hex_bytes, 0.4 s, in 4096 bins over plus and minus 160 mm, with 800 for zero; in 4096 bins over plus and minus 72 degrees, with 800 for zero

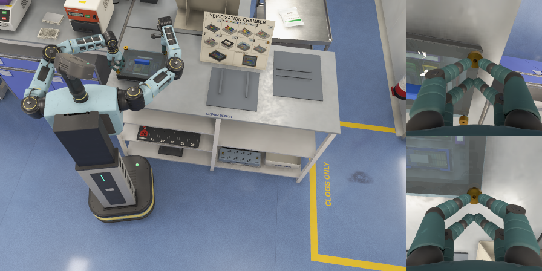R -173 1569 1451, 0 100 -1, 7 1 100, 9, tips 19 -12 131, 19 13 131, -19 6 132, -19 -8 132. L -460 1569 1322, 0 100 0, -100 0 -2, 9, tips 18 14 131, 19 -12 131, -19 -8 132, -19 6 132. Base. Camera 1660, 2 88 48, 100 -3 0

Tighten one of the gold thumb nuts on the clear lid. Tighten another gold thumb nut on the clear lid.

80A7D28017FA7F995CFFF80094D7488006276D48006666B280099E6C18077C980D7F57F9956FFF7FE6B574B8009E16CB80098F6C58006686B7800800800
